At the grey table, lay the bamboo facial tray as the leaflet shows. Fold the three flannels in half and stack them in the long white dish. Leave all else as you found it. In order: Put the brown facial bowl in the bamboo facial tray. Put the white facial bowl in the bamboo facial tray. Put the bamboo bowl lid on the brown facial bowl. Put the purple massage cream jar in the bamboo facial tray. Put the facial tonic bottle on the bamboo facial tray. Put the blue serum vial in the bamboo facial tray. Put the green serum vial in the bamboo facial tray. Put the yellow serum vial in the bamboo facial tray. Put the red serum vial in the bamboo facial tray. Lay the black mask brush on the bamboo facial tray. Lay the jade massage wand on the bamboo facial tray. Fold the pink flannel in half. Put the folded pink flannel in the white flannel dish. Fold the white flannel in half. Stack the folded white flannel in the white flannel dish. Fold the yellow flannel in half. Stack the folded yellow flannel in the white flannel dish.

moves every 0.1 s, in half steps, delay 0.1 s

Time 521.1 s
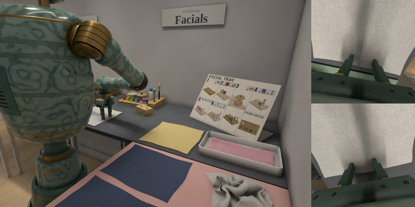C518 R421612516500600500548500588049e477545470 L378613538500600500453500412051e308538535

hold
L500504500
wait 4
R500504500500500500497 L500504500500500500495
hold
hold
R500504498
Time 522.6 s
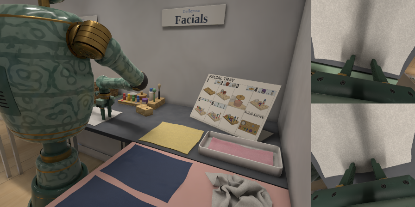C518 R421612516500600500548500588043e477545470 L378613538499600500453500412044e308538535

hold
R500504498
hold
R500504498500500500495 L498504500500500500496
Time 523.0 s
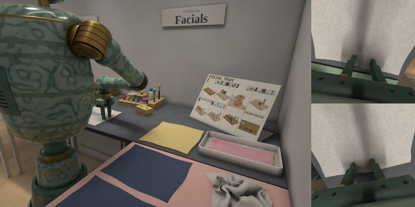C518 R421612516500600500548500588040e477545470 L379613538500600500453500412040e308538535

hold
hold
hold
R500506498498500500496 L498504500500500502495
hold
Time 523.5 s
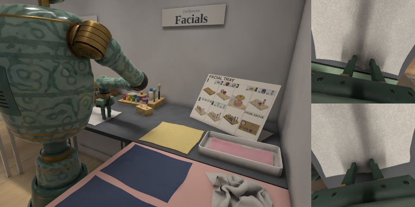C518 R421612516500600500548500588033e477545470 L378613538500600500453500412033e308538535

R502504498
hold
R500504498500500500496 L500504500500500500496
hold
